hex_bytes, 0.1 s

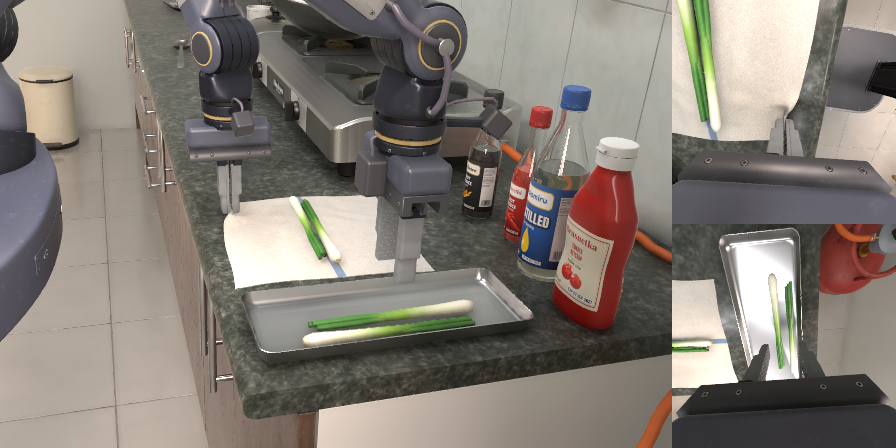R 79 337 655, 0 100 0, 30 0 -95, 41. L -129 412 950, 2 100 1, -96 2 -27, 2. Base. Camera 425, 2 42 91, 100 -5 0

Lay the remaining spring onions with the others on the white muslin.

7FD800813800800800A10800800800800800800F4D800800800
